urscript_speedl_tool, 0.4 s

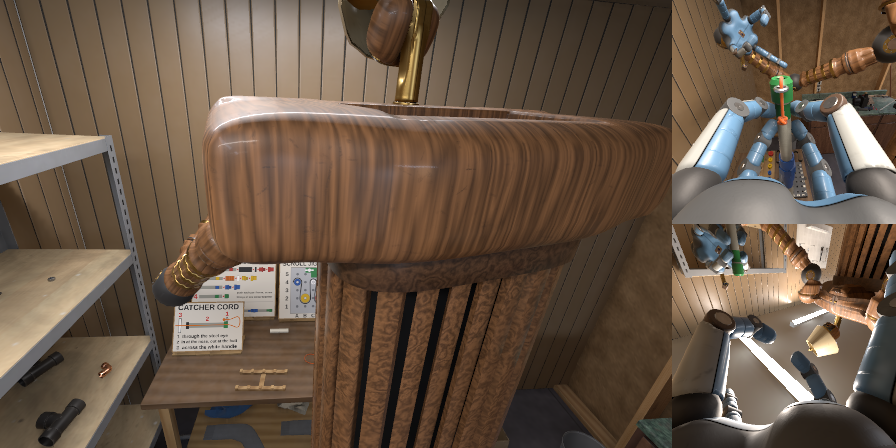R 222 151 1140, -69 0 -72, 51 -70 -49, 37, tips 0 -28 163, 146 0 157, 0 28 163, -146 0 158. L -19 285 1068, 100 -3 5, 1 -68 -74, 25, tips 0 23 177, 22 -4 177, 3 -22 177, -23 3 176. Base. Camera 1127, 2 39 92, 100 -5 0

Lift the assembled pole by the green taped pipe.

speedl(in_tool([0.000, 0.000, 0.000, 0.00, 0.00, 0.00]), a=5) # right
rq_move(15) # right
set_thumb([0.000, -0.184, 0.035]) # right
set_index([-0.087, 0.000, 0.049]) # right
set_middle([0.000, 0.181, 0.036]) # right
set_ring([0.087, 0.000, 0.050]) # right
speedl(in_tool([0.000, 0.000, 0.000, 0.00, 0.00, 0.00]), a=5) # left
rq_move(242) # left
set_thumb([0.000, 0.000, 0.000]) # left
set_index([0.000, 0.000, 0.000]) # left
set_middle([0.000, 0.000, 0.000]) # left
set_ring([0.000, 0.000, 0.000]) # left
set_base([0.000, 0.000, 0.000])
